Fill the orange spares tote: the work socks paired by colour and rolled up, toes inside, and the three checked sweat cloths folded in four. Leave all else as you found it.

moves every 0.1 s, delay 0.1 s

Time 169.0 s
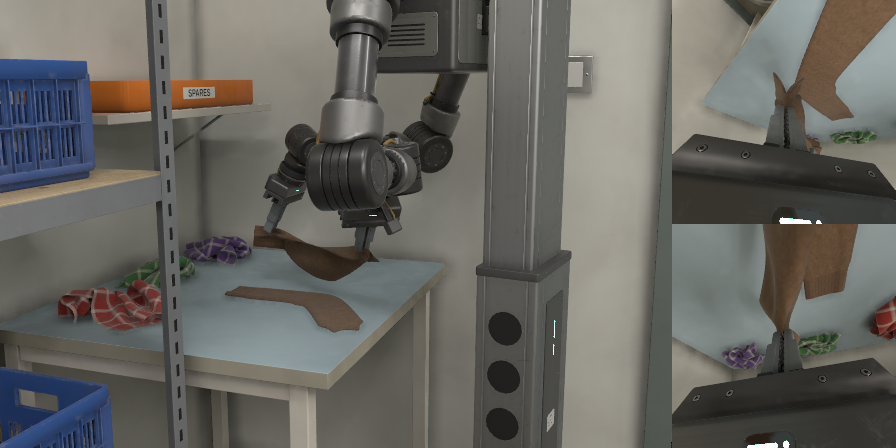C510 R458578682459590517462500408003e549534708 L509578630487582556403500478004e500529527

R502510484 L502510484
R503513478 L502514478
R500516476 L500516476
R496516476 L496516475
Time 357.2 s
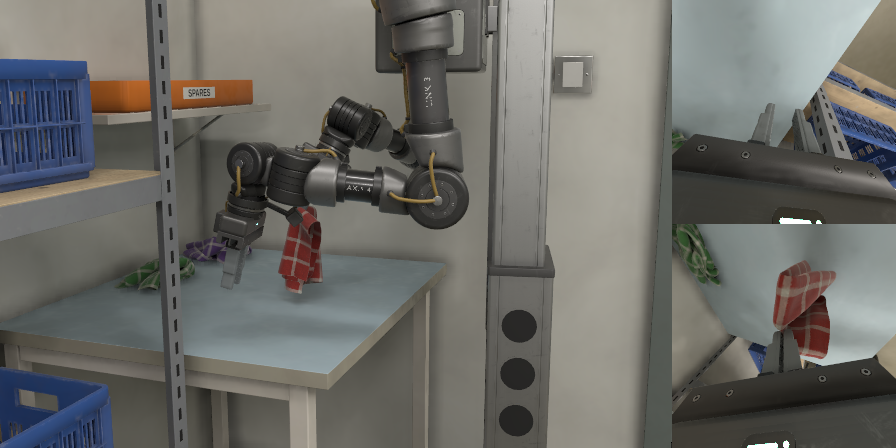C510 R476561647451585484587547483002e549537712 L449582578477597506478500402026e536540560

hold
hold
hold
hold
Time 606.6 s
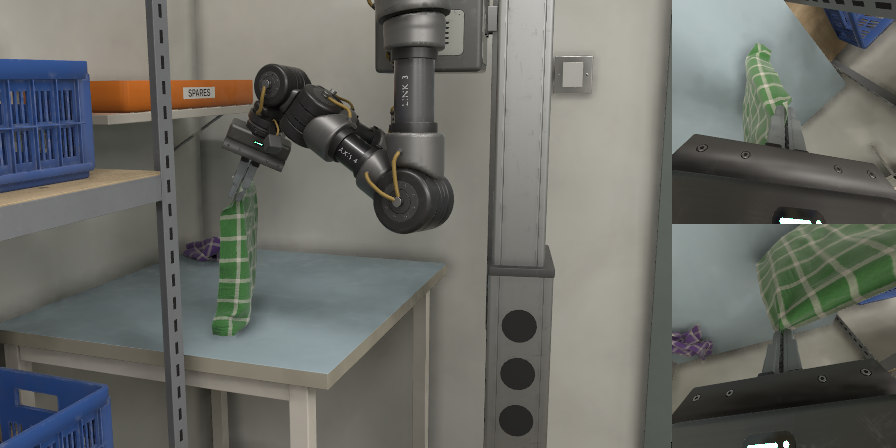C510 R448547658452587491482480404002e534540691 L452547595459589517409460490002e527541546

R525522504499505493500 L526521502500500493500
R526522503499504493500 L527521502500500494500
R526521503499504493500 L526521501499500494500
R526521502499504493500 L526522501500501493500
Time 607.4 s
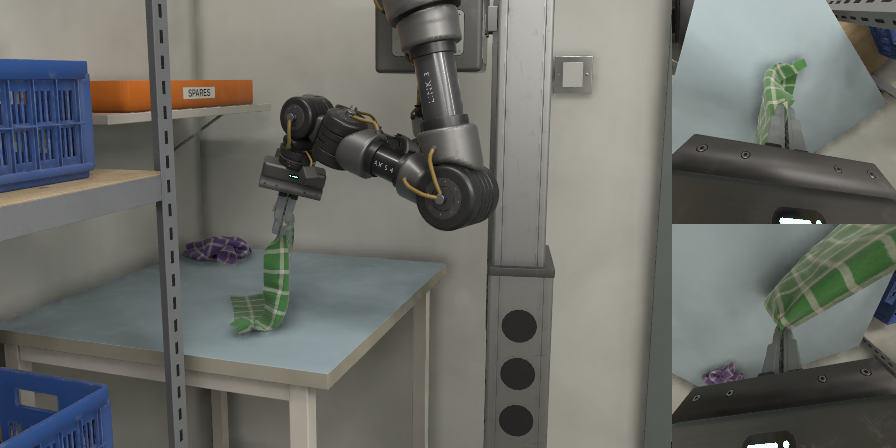C510 R468565659469595492466481408002e552541695 L472565596476596517403477492002e544538542

R525521502500503493500 L526521501499500493500
R526520502500503493500 L527520501500501493500
R526519502500503494500 L527519502500501493500
R527518503500503495500 L528519502499501493500
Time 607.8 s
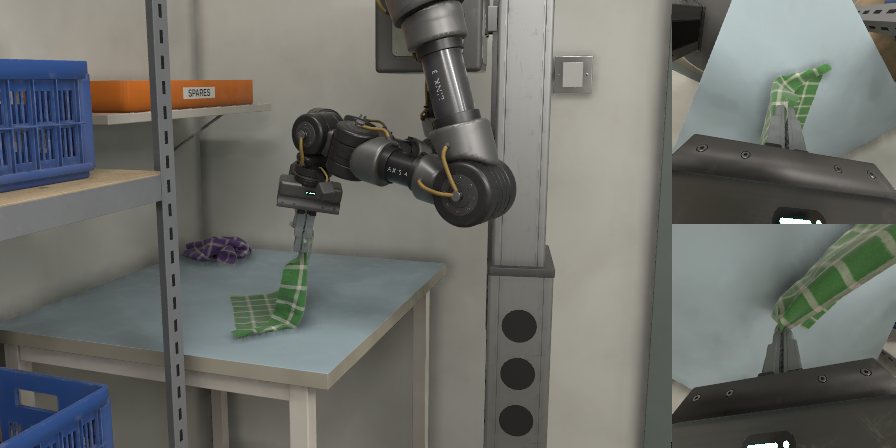C510 R477572659476597493461484409002e558541695 L481572596483597516402484492002e549536541

R526517502500503496500 L527517502499500494500
R522513502500503496500 L523514501500500494500
R516510501 L517510501500500495500
R510507501500501498500 L510506501
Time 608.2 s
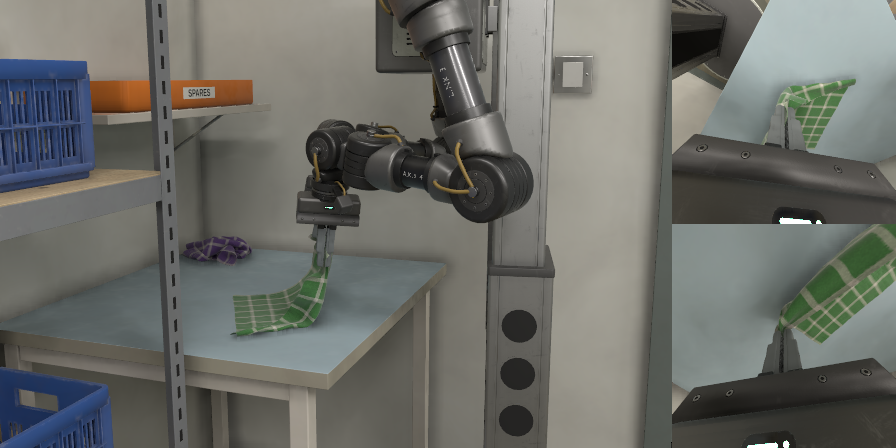C510 R487579660482598494457486411002e565539698 L491579597492599515401493493002e555534540

R506504501 L506504500
hold
hold
R500500500
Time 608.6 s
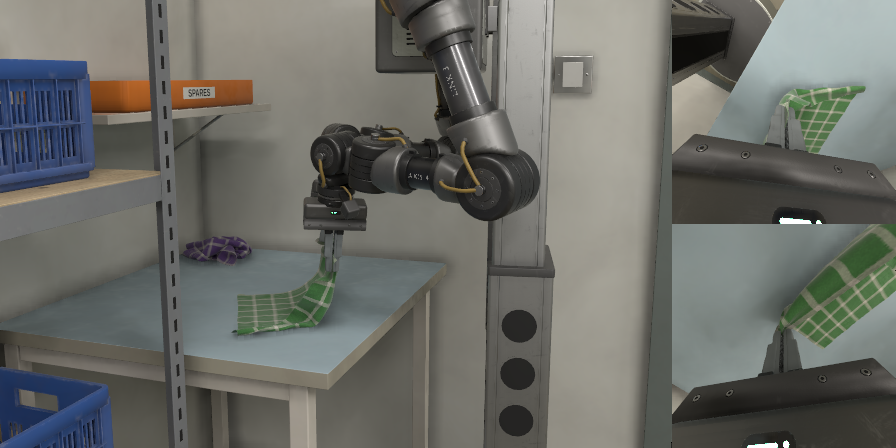C510 R490580661483598494456487411002e567539698 L494581597494599515400495493002e556534540

hold
hold
hold
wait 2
R493495500500499501500 L494495499500500501500
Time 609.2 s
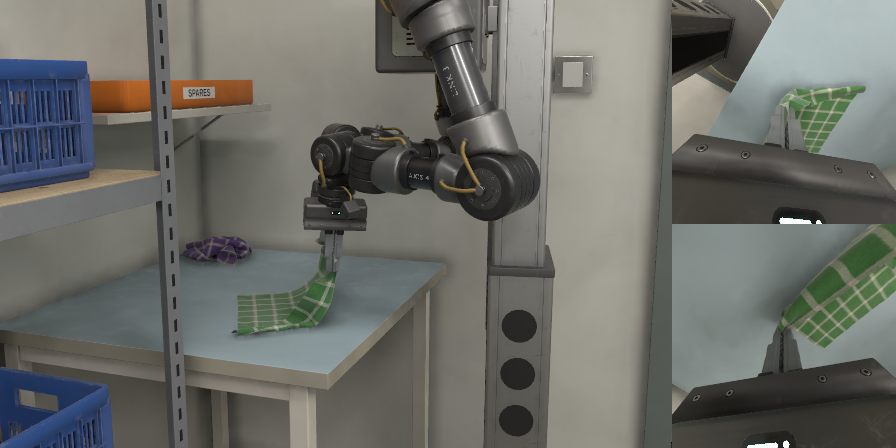C510 R490580660483598494456487411002e567539698 L494581597494599515400495493002e557534540

R485489499500498502500 L486488498501499502500
R475481498501497504500 L475480497502498505500
R469475497501495506500 L468476496502497506500
R465472498501494507500 L464472495502497508500
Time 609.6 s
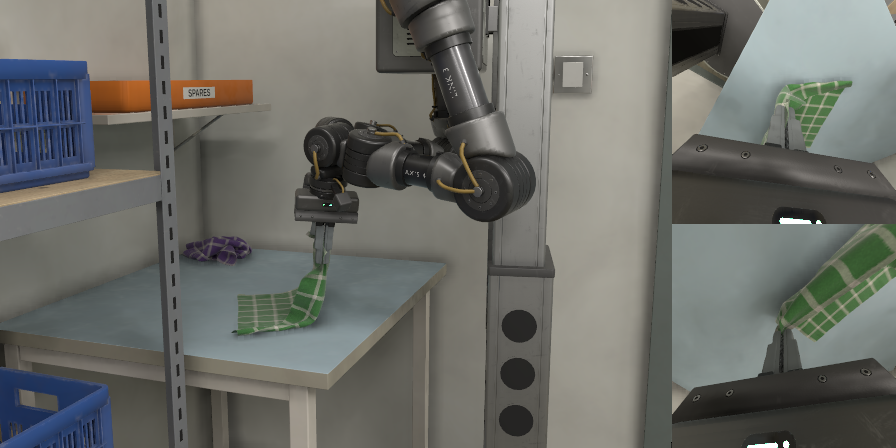C510 R482574660479597494460485409002e560540697 L486574596488598516401490491002e554535543

R464472497500495507500 L464471496502497508500
R464471498501495508500 L465470495502496508500e480507510
R464470498501495509500 L466471496502496508500
R464469499501495510500 L465470496501495508500
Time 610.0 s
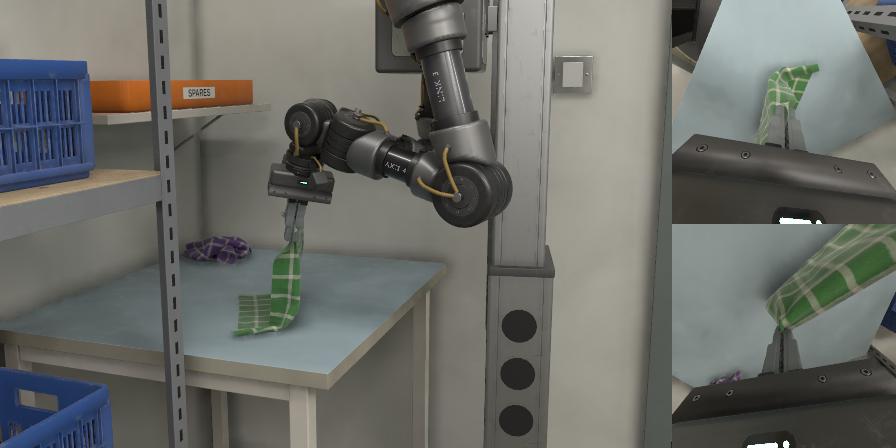C510 R468563658469595492469482407002e549541693 L472563595478596519403480485002e546538547

R464470499501496510500 L464470496501495508500
R464471499502495510500 L463470496502496507500
R463472499503495510500 L464471496502497506500
R463473499503495510500 L464472496502497506500
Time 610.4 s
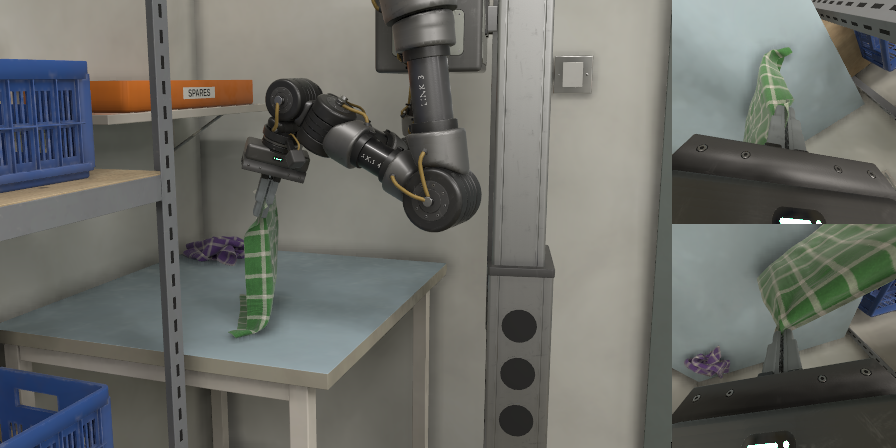C510 R456553657459591491476480405002e541541692 L460553594469593519406472480002e537540549

R462473499504495510500 L463472496502496506500
R462473499504494510500 L462473496503496506500
R462474499505494510500 L461473495503496506500
R461477499505494509500 L460476495502496506500
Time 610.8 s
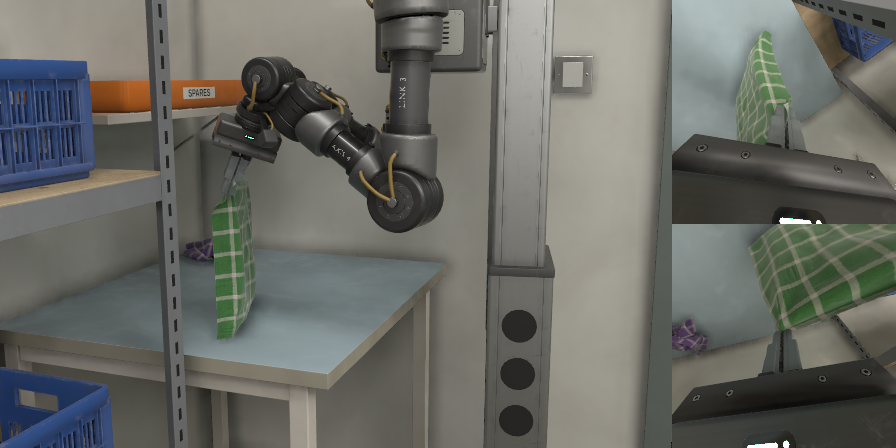C510 R440541656447584491487481403002e526538690 L444541592460589520410465474002e520541556

R462480500506495509500 L461479496501496505500
R467484500506496508500 L467483497501496505500
R475488501505496506500 L475487497501497504500
R484492502503497504500 L484491497
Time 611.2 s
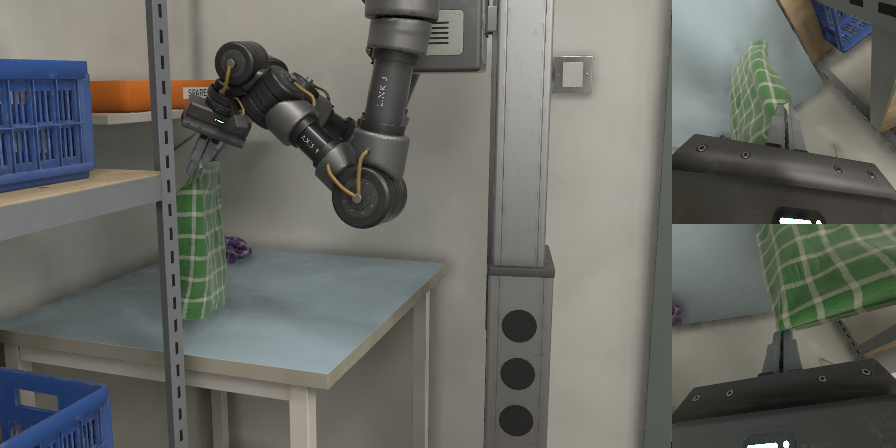C510 R428534655440579493494486401002e518535690 L431535592454587520413461470002e510540558

R491495502 L491494498
R496499502502500501500 L496497498500499501500
hold
hold
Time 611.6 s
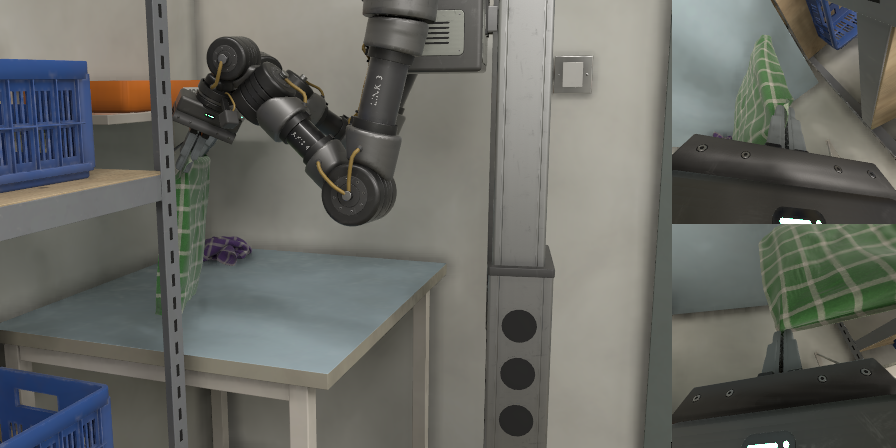C510 R424532654438578492497488401002e515534690 L428533591452586519414459469002e505540559

hold
hold
hold
R500501503
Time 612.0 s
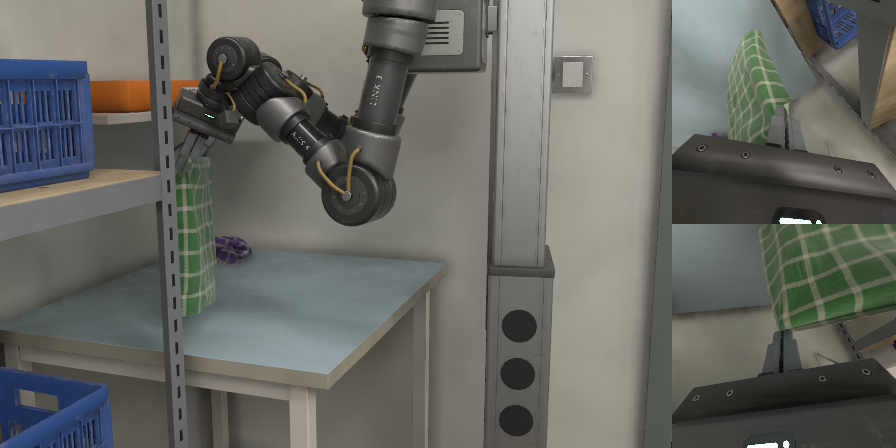C510 R424532655438578492497488401002e515534690 L428533591452586519414459469002e505540559

hold
hold
hold
hold
